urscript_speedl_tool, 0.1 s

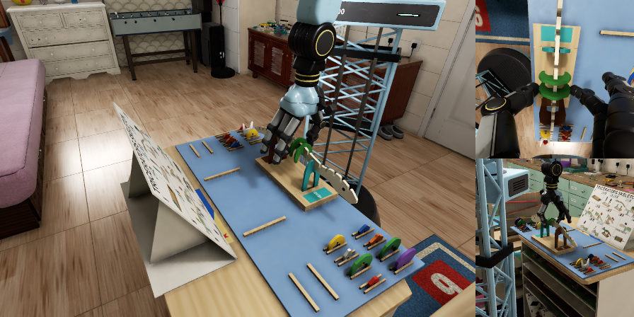R 170 419 698, 0 100 -1, -88 0 -48, 55, tips 0 -40 176, 30 94 177, 0 38 178, -30 95 177. Base. Camera 1348, 0 56 83, 100 1 0

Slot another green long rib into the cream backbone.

speedl(in_tool([-0.004, 0.000, 0.015, 0.00, 0.00, 0.00]), a=5)
rq_move(188)
set_thumb([0.000, 0.000, 0.000])
set_index([0.000, 0.000, 0.000])
set_middle([0.000, 0.000, 0.000])
set_ring([0.000, 0.000, 0.000])
set_base([0.000, 0.000, 0.00])
